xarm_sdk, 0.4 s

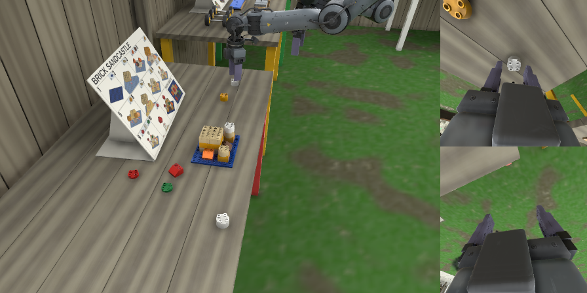R 390 37 140, 0 0 -100, 0 -100 0, 94. L 607 187 46, -1 1 -100, 64 -77 -1, 48. Base. Camera 194 1382 660, 29 -73 -62, -93 -37 0
right.set_servo_cartesian([390.4, 37.3, 139.5, 180.0, 0.0, 0.0])
right.set_gripper_position(850)
left.set_servo_cartesian([606.9, 186.9, 46.0, -179.5, 0.1, 39.9])
left.set_gripper_position(430)
base.move(0.0, 0.0, 0.0)

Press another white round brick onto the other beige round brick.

right.set_servo_cartesian([390.3, 37.6, 139.5, 180.0, 0.0, 0.0])
left.set_servo_cartesian([607.4, 186.2, 43.9, -179.8, 0.1, 39.9])
base.move(0.1, 0.2, 0.0)
